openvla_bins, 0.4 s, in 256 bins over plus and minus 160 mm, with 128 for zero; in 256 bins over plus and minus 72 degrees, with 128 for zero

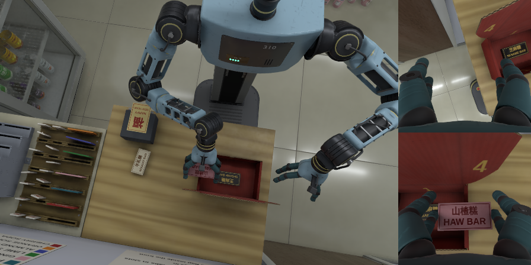R 7 148 942, -10 77 63, -99 -15 3, 90, tips 19 -53 131, 19 53 131, -19 55 131, -19 -55 131. L 323 173 880, -22 57 79, -89 -45 7, 112, tips 19 66 131, 19 -66 131, -19 -66 131, -19 66 132. Base. Camera 1919, 0 -22 -98

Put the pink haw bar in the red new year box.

188 148 144 128 128 128 206 128 128 128 128 128 128 128 127 128 128 129 128 129 128 128 128 128 128 254 128 128 128 128 128 128 128 128 128 128 128 128 128 128 128
